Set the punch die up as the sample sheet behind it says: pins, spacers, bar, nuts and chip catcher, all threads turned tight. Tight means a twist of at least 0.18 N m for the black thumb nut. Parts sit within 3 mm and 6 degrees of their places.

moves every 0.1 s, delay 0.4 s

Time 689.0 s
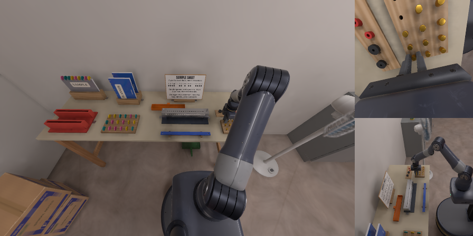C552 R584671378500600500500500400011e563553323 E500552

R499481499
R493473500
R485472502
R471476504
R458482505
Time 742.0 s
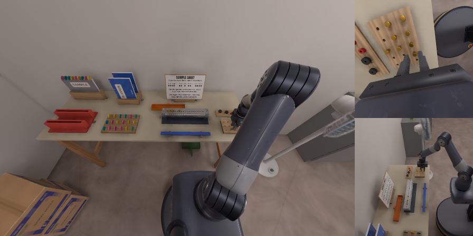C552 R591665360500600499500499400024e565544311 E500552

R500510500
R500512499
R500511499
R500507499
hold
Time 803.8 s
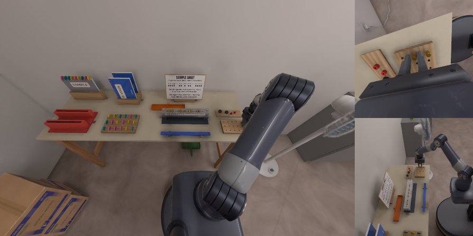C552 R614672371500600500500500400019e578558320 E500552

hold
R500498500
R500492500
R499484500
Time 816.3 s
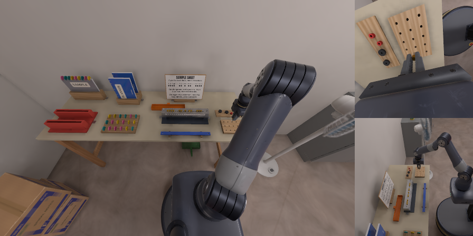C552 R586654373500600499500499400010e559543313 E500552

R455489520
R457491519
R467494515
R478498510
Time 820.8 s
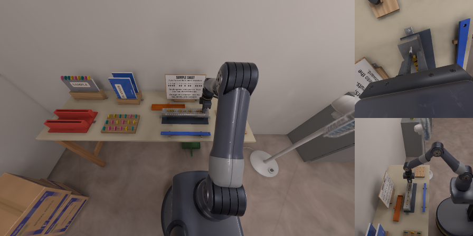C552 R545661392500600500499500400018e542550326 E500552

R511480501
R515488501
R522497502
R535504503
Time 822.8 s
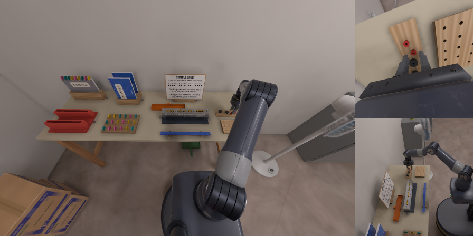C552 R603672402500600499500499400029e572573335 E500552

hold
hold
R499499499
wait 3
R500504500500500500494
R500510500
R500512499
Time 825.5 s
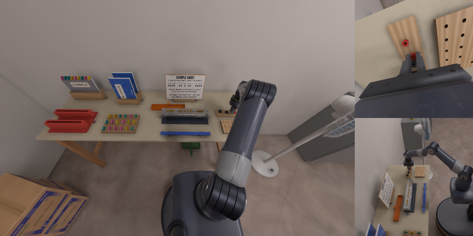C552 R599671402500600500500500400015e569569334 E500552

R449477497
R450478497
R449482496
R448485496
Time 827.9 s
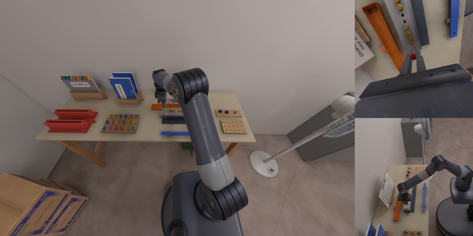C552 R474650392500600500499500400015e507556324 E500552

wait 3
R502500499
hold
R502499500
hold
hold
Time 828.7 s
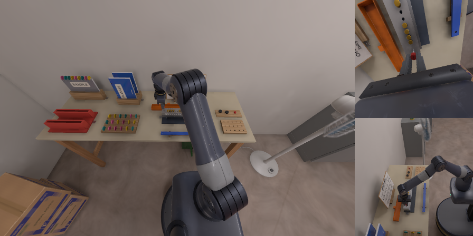C552 R473651392500600500499500400015e507556324 E500552

hold
hold
hold
hold
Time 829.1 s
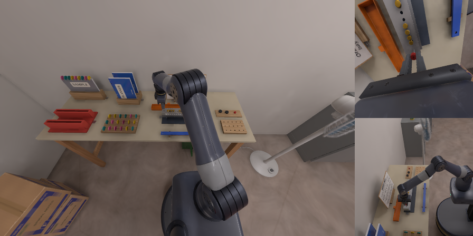C552 R474651392500600500499500400015e507556324 E500552

R500501499
R500502499
R500503499
R501503499
R501503499
R501504499
R501504499
R501504499
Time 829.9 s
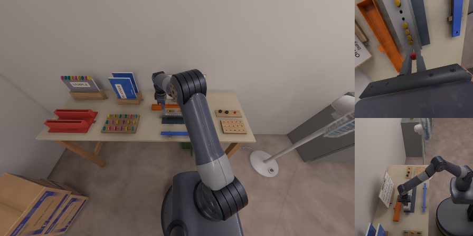C552 R473653392500600500499500400015e507557325 E500552

R501504499
R501504499
R501504499
R501504499
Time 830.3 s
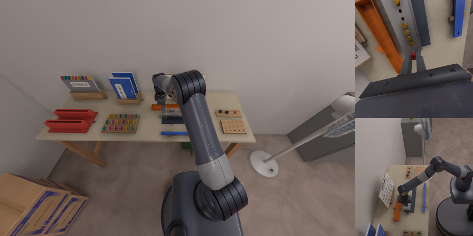C552 R473655392500600500499500400015e507558325 E500552

R501504499
R501504499
R501504499
R501504499
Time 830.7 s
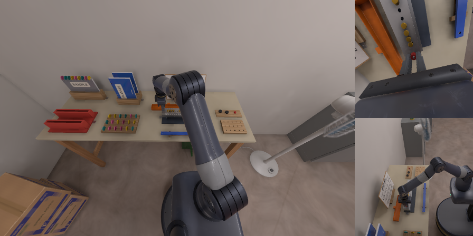C552 R473657392500600500499500400015e506559326 E500552

R501504499
R501502499
R501500499
hold
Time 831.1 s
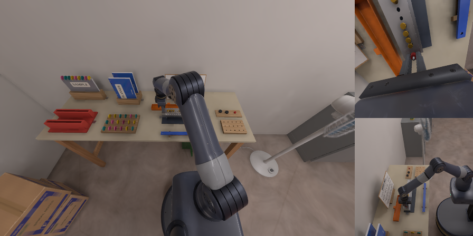C552 R473659392500600500499500400015e506560327 E500552

hold
R501500499500500500510
R501500499500500500509
hold
hold
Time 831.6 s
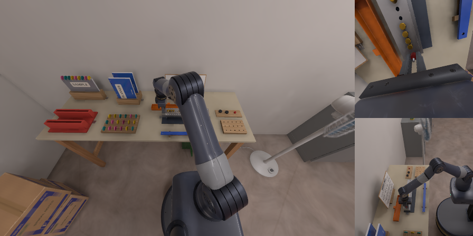C552 R473660392500600500499500400015e506560327 E500552

R501494499
R501486499
R504479500500500500506
R511477500
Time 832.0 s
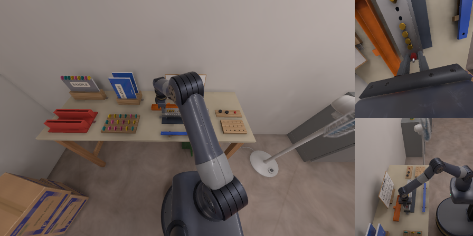C552 R473661392500600500499500400024e506560327 E500552

R524482501
R538491501
R549497502
R553499503
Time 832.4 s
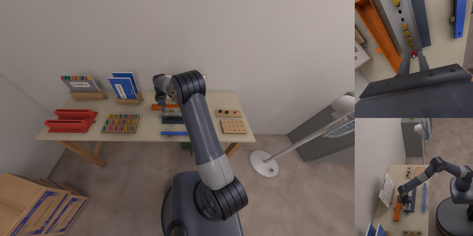C552 R475653392500600500499500400030e508557325 E500552

R555499503
R555499503
R555499503
R555499503
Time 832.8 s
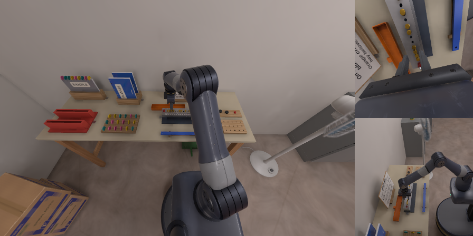C552 R494651394500600500499500400030e518552324 E500552

R555499502
R554499502
R554499503
R554499503
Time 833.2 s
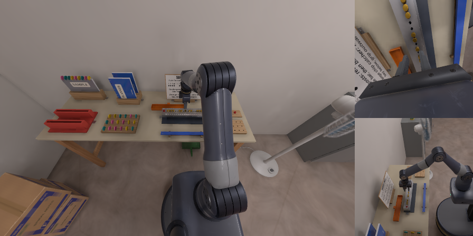C552 R518651396500600500499500400030e529550324 E500552

R554500503
R554502503
R554505503
R554507503
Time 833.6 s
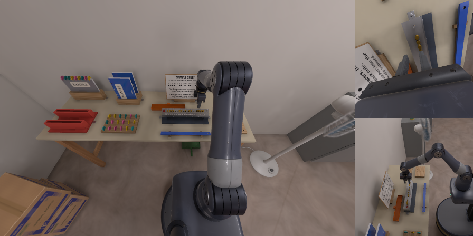C552 R541651397500600499499499400030e540550325 E500552

R554510502
R553512502
R552513502
R552513503
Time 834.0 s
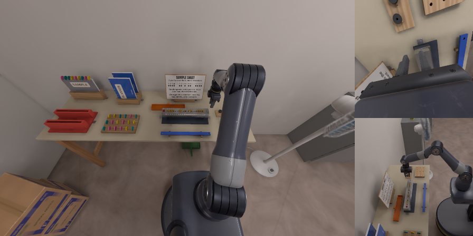C552 R564653399500600499499499400030e551554327 E500552

R552513503
R551513502
R547514502
R539515501
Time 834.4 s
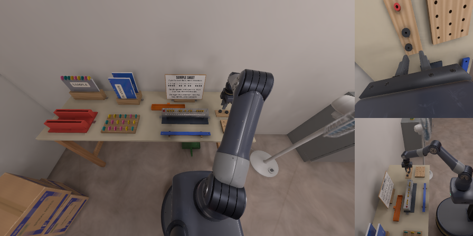C552 R587659401500600499499499400030e563562331 E500552

R527515501
R513516500
R503513500
R500506499
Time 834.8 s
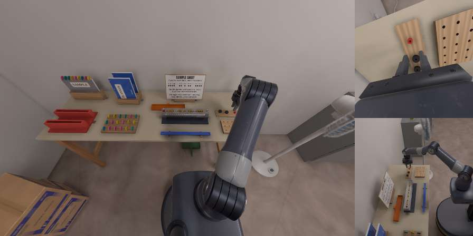C552 R607667404500600499500499400030e574574335 E500552

hold
hold
hold
hold
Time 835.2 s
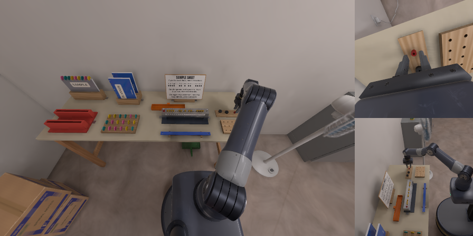C552 R611672405500600499500499400030e576579336 E500552

hold
hold
R499499499
hold
R499499499
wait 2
R500504499501500500494
R500509500
R500512499
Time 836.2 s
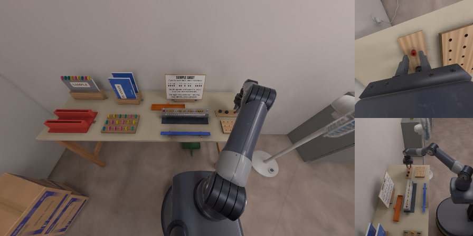C552 R610672405500600499500499400030e576579336 E500552

R499511499
R499506499
hold
R500499499
R500499499500500500484
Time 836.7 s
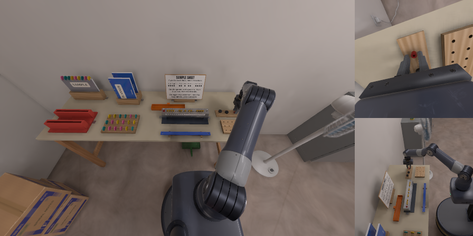C552 R610676405500600500500500400024e577581337 E500552

hold
hold
hold
hold
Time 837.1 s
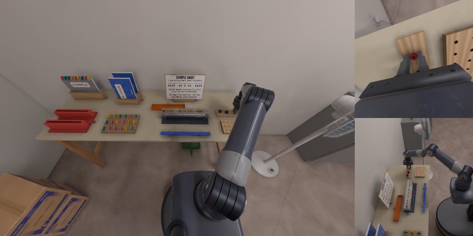C552 R610678405500600500500500400017e577581337 E500552

hold
R500492499
R498485499
R492481498
R482482496
R470481494
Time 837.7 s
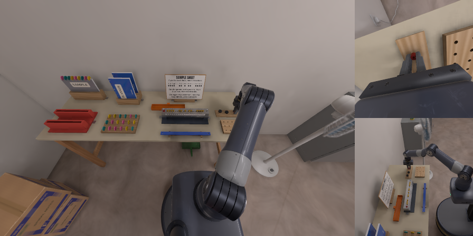C552 R610677405500600500500500400014e576581337 E500552

R460482493
R455482492
R454482491
R454482491
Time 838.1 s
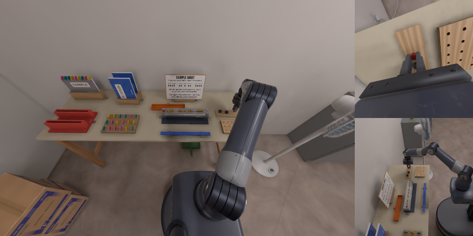C552 R603669403500600500500500400014e572572335 E500552

R454482491
R454482491
R454482491
R454482491
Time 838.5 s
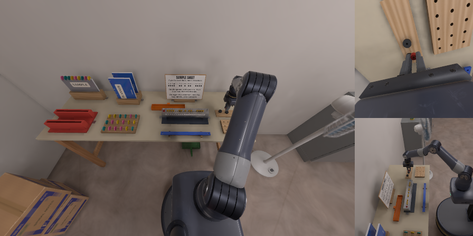C552 R584660398501600500499500400014e561559329 E500552

R456482491
R463486493
R474493494
R485501497
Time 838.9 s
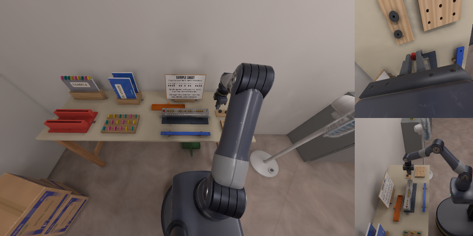C552 R564653394501600501499501400014e550550324 E500552

R494507498
R499506499
R500502499
R500499499500500500500
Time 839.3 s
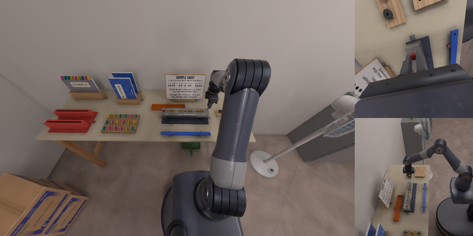C552 R552649392500600500499500400014e544546321 E500552

hold
hold
hold
hold
hold
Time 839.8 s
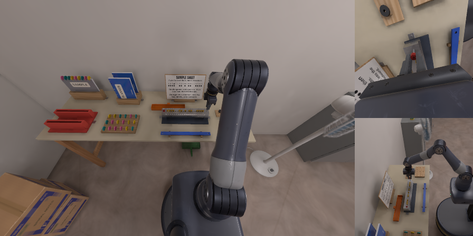C552 R551651392500600500499500400014e544547321 E500552

R501500500
hold
hold
R501499499
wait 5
R500500499
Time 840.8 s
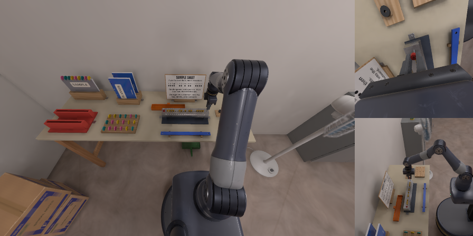C552 R551651392500600500499500400014e544547322 E500552

R499501499
R499502499
R500503499
R500504499
R500504499
R500504499
R500504499
R500505499
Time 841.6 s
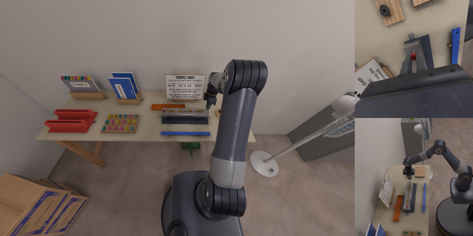C552 R551653392500600500499500400014e544548322 E500552

R500505499
R501504499
R501504499
R500504499
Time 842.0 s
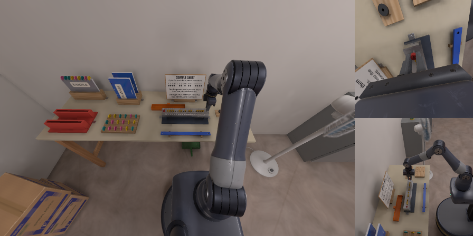C552 R551655392500600500499500400014e544548323 E500552

R500504499
R500504499
R501505499
R500505499
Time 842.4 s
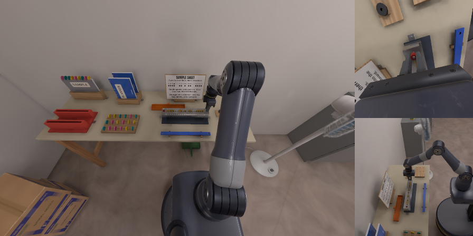C552 R551657392500600500499500400014e544549324 E500552

R500504499
R500503499
hold
hold
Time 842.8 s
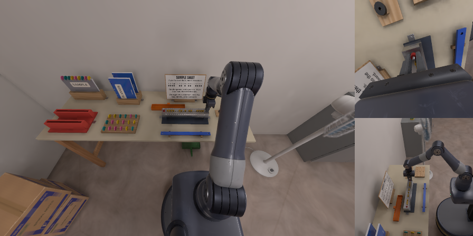C552 R551659392500600500499500400014e545550325 E500552

R501500499500500500510
R501500499500500500509
hold
R500499499
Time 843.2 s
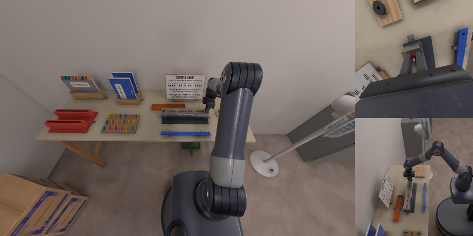C552 R551660392500600500499500400014e545551325 E500552

R500494499
R500487499
R499481498500500500515
R498478497
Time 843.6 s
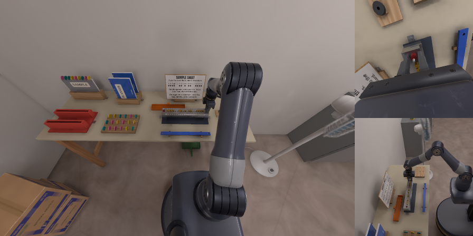C552 R551661392500600500499500400023e545551325 E500552

R496481495
R493490492
R486499485
R476505476
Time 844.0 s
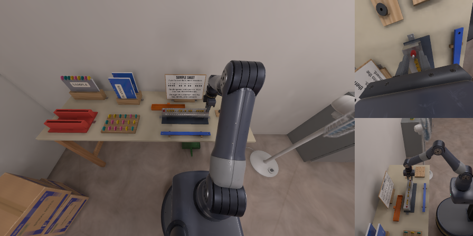C552 R550654391500600500499500400038e544547322 E500552

R468508469
R464512465
R463513463
R464514463
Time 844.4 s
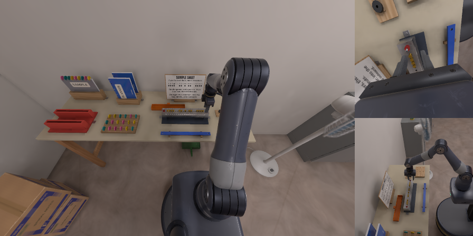C552 R544652385500600500499500400038e541543318 E500552

R464514464
R464514464
R467514467
R473515473
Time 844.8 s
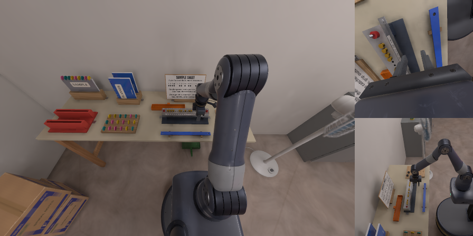C552 R529658370501600500499500400038e534539312 E500552

R482516481
R492517490
R498513496
R500506499
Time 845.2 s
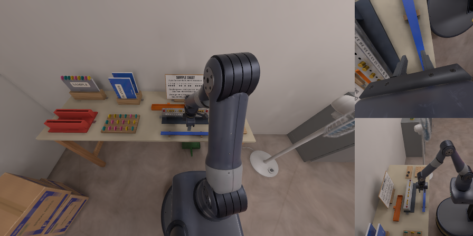C552 R515665356501600500499500400038e526538309 E500552

hold
hold
hold
hold
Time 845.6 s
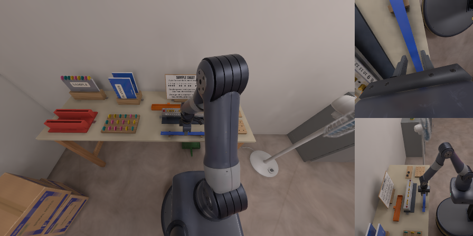C552 R512670353500600500499500400038e524540311 E500552

R500505500500500500494
R501511499
R501513499
R501512499
R500507499
hold
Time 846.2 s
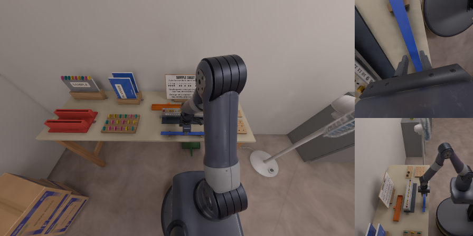C552 R512673353500600500499500400032e524541313 E500552

hold
R501499500500500500480
hold
hold
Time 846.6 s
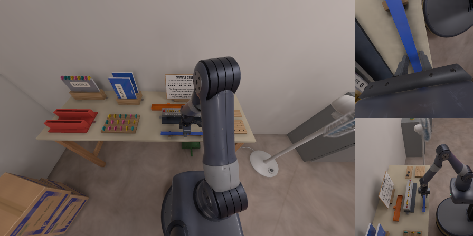C552 R512676353500600500499500400032e523543316 E500552

hold
hold
hold
R500493500
R500486501
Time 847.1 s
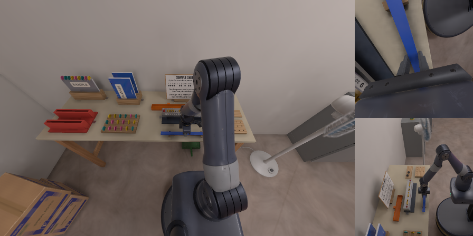C552 R512676353500600500499500400024e523543316 E500552

R501480507
R501478516
R501476528
R501475539
R501474545
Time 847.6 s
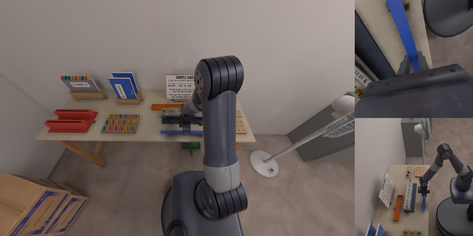C552 R512671355500600500499500400023e524541313 E500552

R501474547
R501474546
R501477542
R501483533
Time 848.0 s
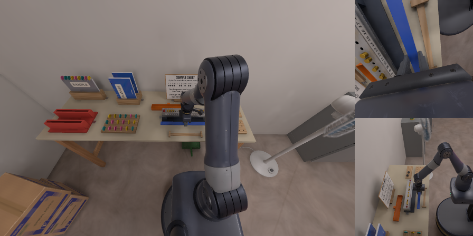C552 R512660370500600499499499400023e526541314 E500552

R501491522
R501499512
R501505505
hold
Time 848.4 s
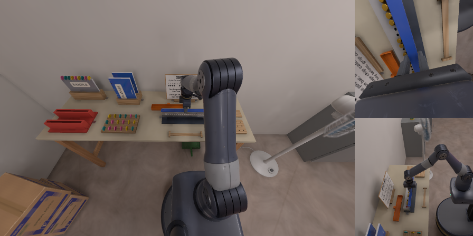C552 R512651388500600499499499400023e526546320 E500552

R500501499
hold
hold
hold
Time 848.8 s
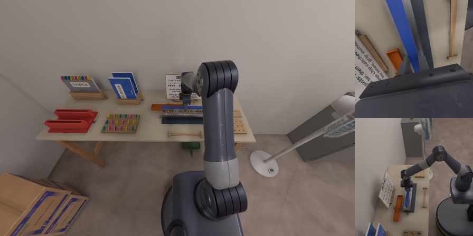C552 R512652392500600499499499400023e526548323 E500552

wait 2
R501499499
R501501500
R501502500
R500502499
R500503499
R501504499
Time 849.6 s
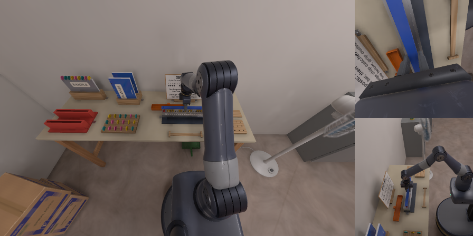C552 R512653392500600500499500400023e526549323 E500552

R501504499
R501504499
R500504499
R500504499
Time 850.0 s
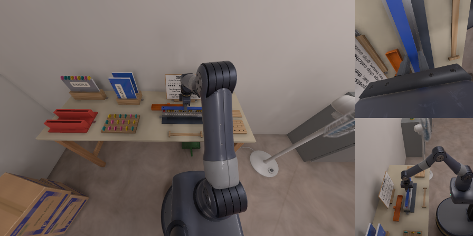C552 R512655392500600499499499400023e526549324 E500552

R501503499
R501503499
R501502499
R500501499
